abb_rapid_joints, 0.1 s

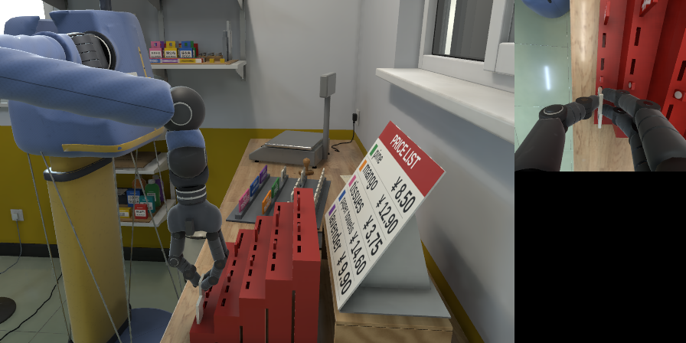R joints 108 79 -120 100 -74 0 101, 637 -674 97, 6 1 -100, 99 16 6, 0, tips 0 -11 176, 15 11 178, -15 11 178. Torso joints 833. Base. Camera 950 -1421 586, -23 92 -30, 97 24 -1
MoveAbsJ [107.6,78.8,-119.7,100.2,-73.8,0.0,101.5], vmax, fine, tool0;
g_MoveTo 0.0;
Set_thumb [0.0,-11.1,175.8];
Set_index [15.2,11.3,177.6];
Set_middle [-15.2,10.9,177.7];
Set_torso [833.1];
Set_base [0.0,0.0,0.0];

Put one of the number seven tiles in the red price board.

MoveAbsJ [106.5,78.2,-119.5,99.6,-72.9,0.1,100.9], vmax, fine, tool0;
Set_thumb [0.0,13.8,162.1];
Set_index [15.2,-8.1,168.5];
Set_middle [-15.2,-8.9,167.9];
Set_torso [837.9];
Set_base [-0.1,-0.1,0.0];
